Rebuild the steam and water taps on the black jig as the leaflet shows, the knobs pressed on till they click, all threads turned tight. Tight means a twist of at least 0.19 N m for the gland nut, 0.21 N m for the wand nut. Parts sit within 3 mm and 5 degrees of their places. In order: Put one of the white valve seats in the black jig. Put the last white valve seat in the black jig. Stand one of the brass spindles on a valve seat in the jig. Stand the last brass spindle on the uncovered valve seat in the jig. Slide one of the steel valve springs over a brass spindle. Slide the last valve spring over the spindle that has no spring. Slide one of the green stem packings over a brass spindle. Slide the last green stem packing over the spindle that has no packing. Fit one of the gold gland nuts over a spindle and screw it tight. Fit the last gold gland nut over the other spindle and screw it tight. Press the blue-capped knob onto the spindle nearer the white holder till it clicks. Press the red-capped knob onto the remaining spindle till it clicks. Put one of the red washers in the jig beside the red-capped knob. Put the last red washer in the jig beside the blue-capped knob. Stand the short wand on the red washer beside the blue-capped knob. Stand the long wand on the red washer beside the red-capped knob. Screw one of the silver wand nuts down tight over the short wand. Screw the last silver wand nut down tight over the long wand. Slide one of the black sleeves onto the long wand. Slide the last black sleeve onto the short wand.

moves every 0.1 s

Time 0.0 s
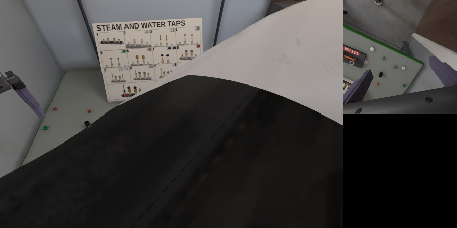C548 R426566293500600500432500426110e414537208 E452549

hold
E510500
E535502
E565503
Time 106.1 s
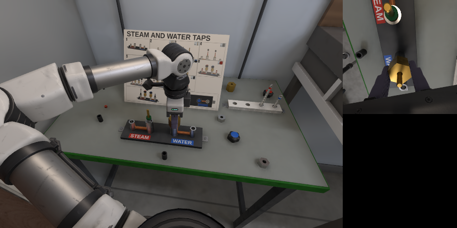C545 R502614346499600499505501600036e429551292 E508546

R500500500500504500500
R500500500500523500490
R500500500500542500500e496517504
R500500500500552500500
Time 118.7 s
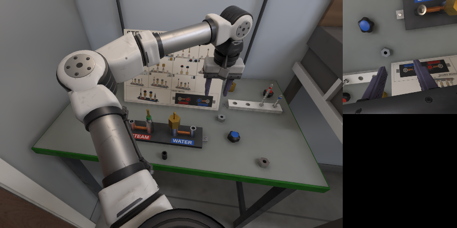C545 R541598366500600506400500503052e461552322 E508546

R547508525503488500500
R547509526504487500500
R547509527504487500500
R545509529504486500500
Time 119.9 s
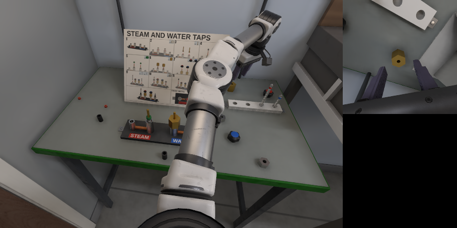C545 R574610412490598515415500447052e524564333 E508546

R493523515
R496515507
R498507503
hold
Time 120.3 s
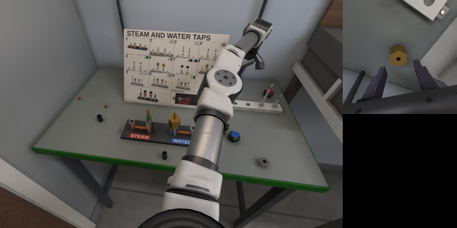C545 R572617416490598516417500445052e528568332 E508546

R500500500
R500500500
R500504500501506500500
R501510500501512500500
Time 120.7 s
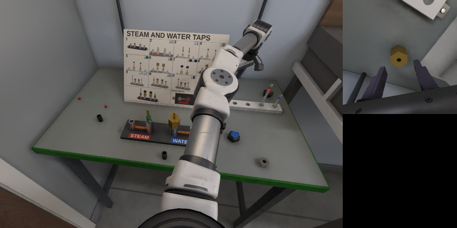C545 R572618416490598518413500450052e526568333 E508546

R500515500500513500500
R501519500499512500500
R501521500500507500500
R500521500
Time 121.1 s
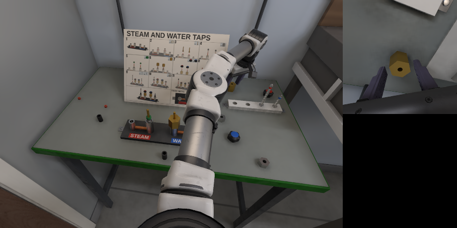C545 R573626416493598519407500462052e521571335 E508546

R499514500500500500500
hold
hold
R500500500500500500476
hold
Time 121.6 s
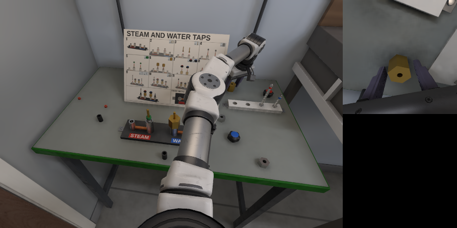C545 R572629416493598518407500462052e520572335 E508546

hold
hold
hold
hold
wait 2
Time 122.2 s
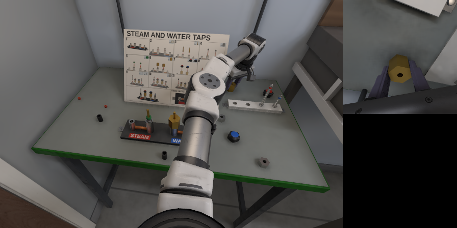C545 R572629416493598518407500462036e520572335 E508546

R501489499
R502478495
R505470483500498500500
R508469471500496500500
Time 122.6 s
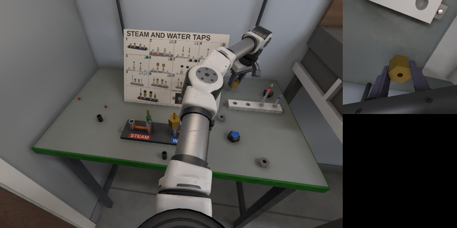C545 R574620412492598518408500460036e518568335 E508546

R510472462500495500500
R510476456499493500500
R501478455499492500500
R488477458499492500500
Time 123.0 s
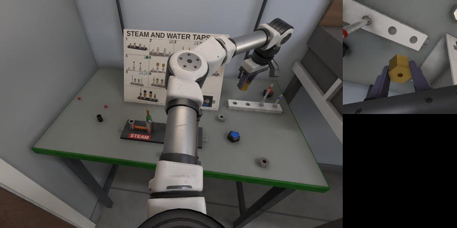C545 R575610394490598518413500451036e507558334 E508546

R474476465500492500500
R464477473499491500500
R457479480499491500500
R454481485499492500500
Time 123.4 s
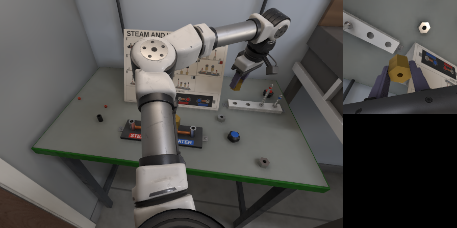C545 R560601383488598516419500441036e490550331 E508546

R452482488500493500500
R452482489499493500500e458496487
R454482490499494500500e461499487
R457484491500494500500e466497486
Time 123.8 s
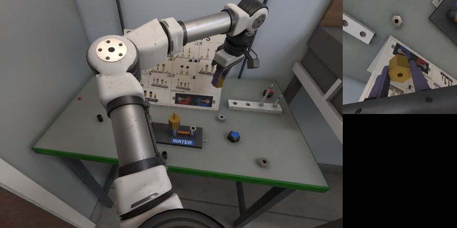C546 R540594378487598515425500434036e472547325 E508546

R466487493500495500500e474494486
R477490495500496500500
R488495498
hold
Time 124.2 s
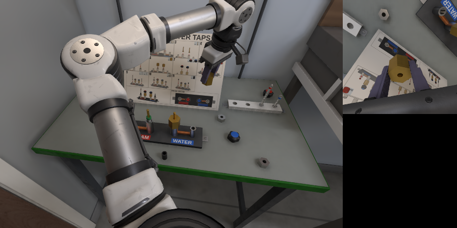C545 R532590377486598514428500430036e464545320 E508546

hold
hold
B502503500
B508510501
B516519501
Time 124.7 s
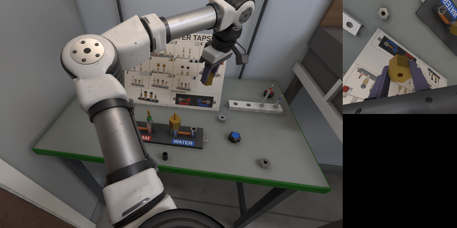C545 R532590377486598515428500430036e463545321 E508546

B522526501
B523527501
B518522501
B509512501
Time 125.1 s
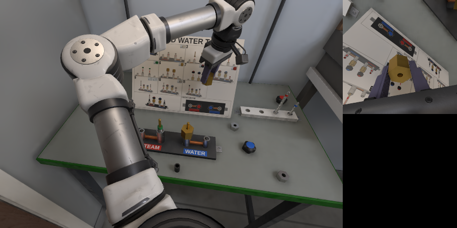C546 R532591377486598514428500430036e464545320 E508546

R501498498
hold
hold
hold
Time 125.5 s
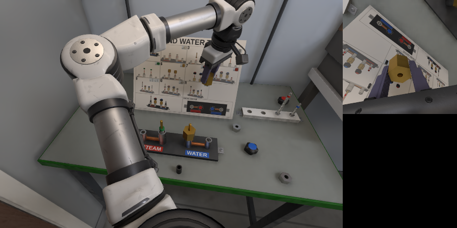C545 R532590377486598514428500430036e463545320 E508546

hold
hold
R492499492500498500500
R482499482500495500500
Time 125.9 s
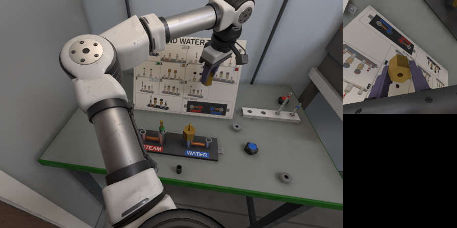C546 R530590375486598514429500430036e462544319 E508546

R472497473500493500500
R466497466500491500500
R463497463500490500500
R462497462499489500500
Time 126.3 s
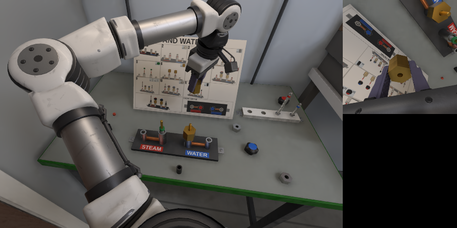C545 R517590362485598513438501422036e448542308 E508546

R461497462499489500500
R461498461499489500500
R461501461499487500500
R463506463499487500500
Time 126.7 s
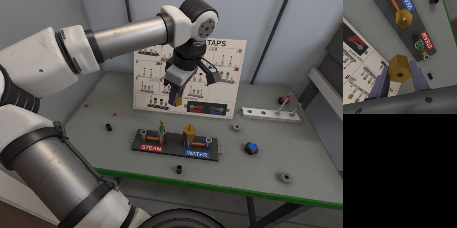C545 R500589346483598510452501412036e434542292 E508546

R471518471499492500500
R481530481
R490532491500499501500
R497525497
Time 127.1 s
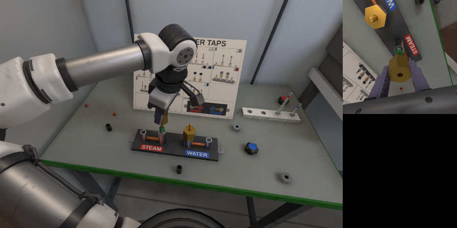C545 R491600337482598508459500409036e426547283 E508546

R500513499500500500500
hold
hold
hold
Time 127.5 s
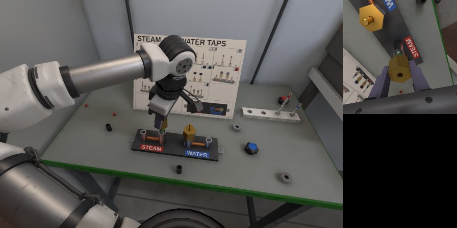C545 R491603337482598508459500409036e426548283 E508546

R500501500
R500503500
R500504500
R500505500
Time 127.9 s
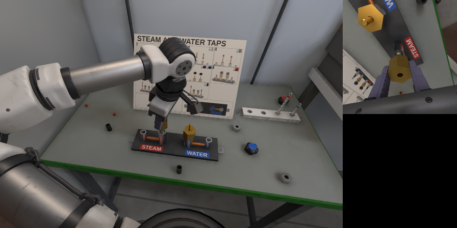C545 R491605337482598508459500409036e425549283 E508546

R500505500
R500505500
R500505500
R500505500
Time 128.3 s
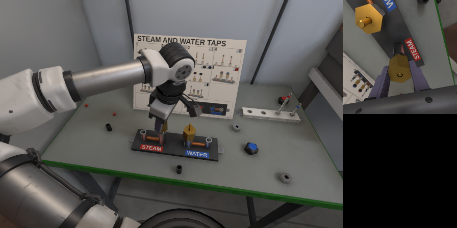C545 R491607337482598508459500409036e425550283 E508546

R500505500
R500505500
R500505500
R500505500
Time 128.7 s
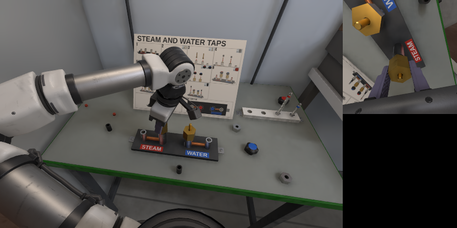C545 R491609337482598508459500409036e425551284 E508546

R500505500
R500505500
R500505500
R500505500
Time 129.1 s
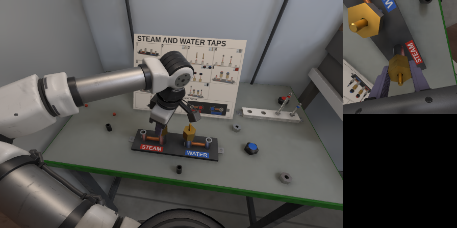C545 R491612337482598508459500409036e425552284 E508546

R500503500
R500501500
hold
hold
R500500500500500500511
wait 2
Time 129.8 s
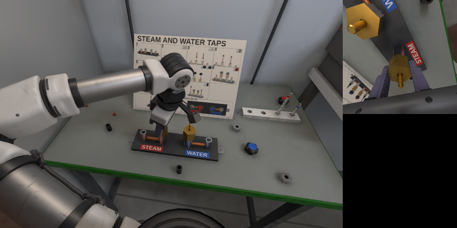C545 R491613337482598508459500409036e425552284 E508546

hold
hold
hold
R500500500499500498500
R500500500498500495500
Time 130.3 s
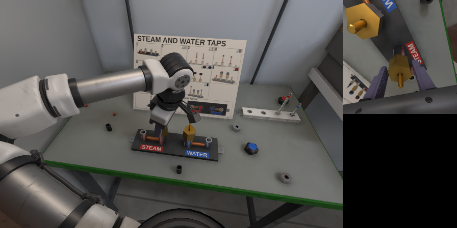C545 R491613337483598508459500409047e424553284 E508546

R501500499497500493500
R501500499496500491500
R501500500495500490500
R501500500496500492500
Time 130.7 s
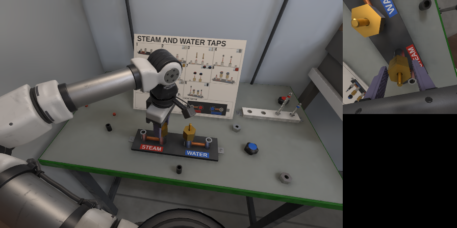C545 R492613337495600502459500409047e421558282 E508546

R501500500498500495500
hold
R500500500500500499500
R500500500500500500482
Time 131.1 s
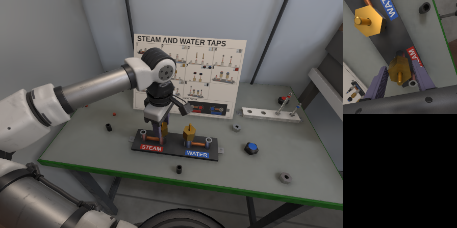C545 R492613337500600500459500409047e421560281 E508546

R500500500500500500500
hold
hold
hold
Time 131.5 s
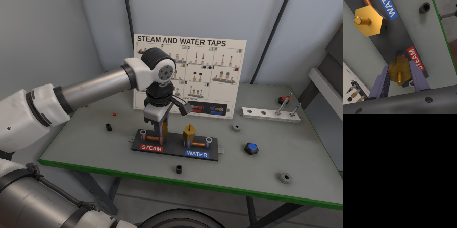C545 R492613337500600500459500409036e421560281 E508546

hold
hold
R500500500500500500490
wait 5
R500501500500522500500
R500501500500545500500
R500501500500555500500
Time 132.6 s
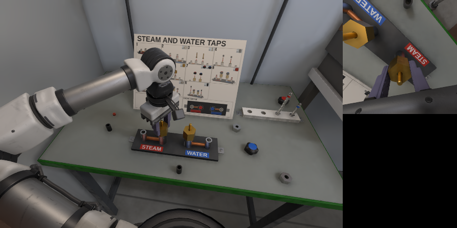C545 R492613337500600500426500433036e420563282 E508546

R500501500500555500500
R500501500500555500500e499512503
R500501500500556500500e500498499
R500501500500556500500
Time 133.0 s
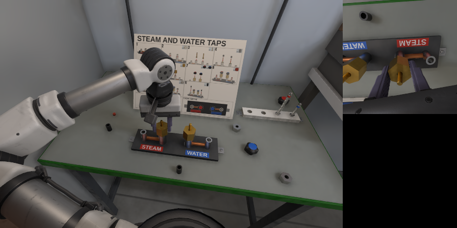C545 R492612337500600500400500509036e420567283 E508546

R500501500500551500500
R500501500500532500500
R500501500500513500500
hold
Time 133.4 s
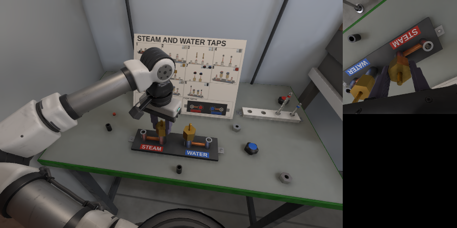C545 R492612337500600499412501547036e420571284 E508546

hold
R500501500500499500511
hold
hold
hold
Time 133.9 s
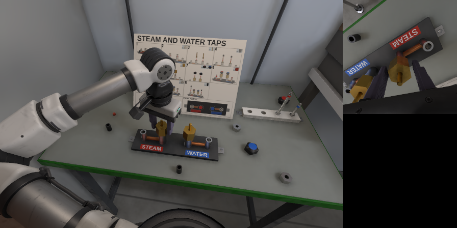C545 R492613337500600499411501546047e420571284 E508546

R500500500500496500500
R500499500500477500500
R500499500500456500500
R500500500500445500500e500480493
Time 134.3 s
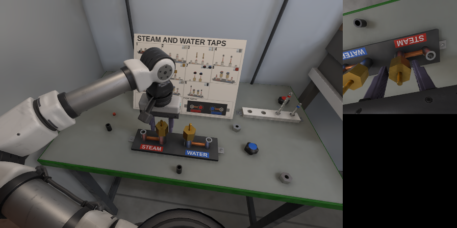C545 R492612337500600500400500505047e420568283 E508546

R500500500500443500500
R500500500500443500500
R500500500500444500500
R500500500500444500500
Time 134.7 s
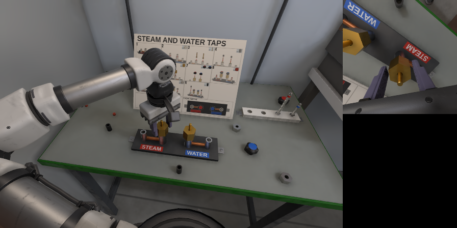C545 R492613337500600500429500429047e421559281 E508546

R500500500500443500500
R500500500500443500500
R500500500500444500500e501490496
R500500500500444499500e501494497
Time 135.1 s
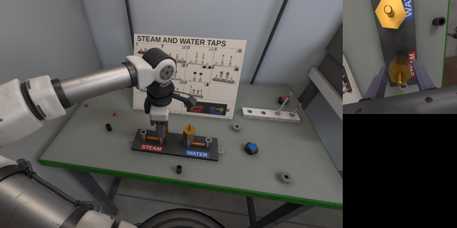C545 R492613337500600500505500400047e422552279 E508546

R500500500500443499500e498504500
R499500500500443500500e500499499
R500500500500444500500e500500500
R500500500500444500500e500499499
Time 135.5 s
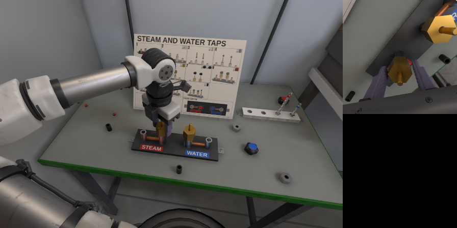C545 R492613337500600499577500436047e422552279 E508546

R500500500500443500500e499503501
R500500500500443500500e500501500
R500500500500443500500e499503501
R500500500500443500500e500500500
